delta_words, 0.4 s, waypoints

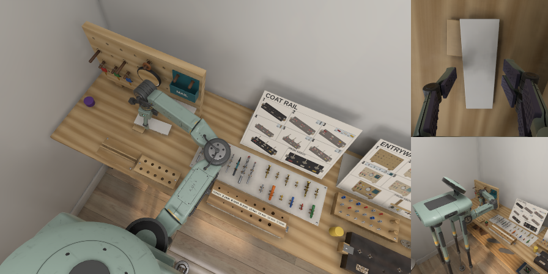R -195 1037 534, -8 100 3, 31 0 95, 69. Base. Camera 1100, 6 92 40, 100 -7 0

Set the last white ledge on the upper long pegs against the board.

R left 3 down 36 tipaway 0
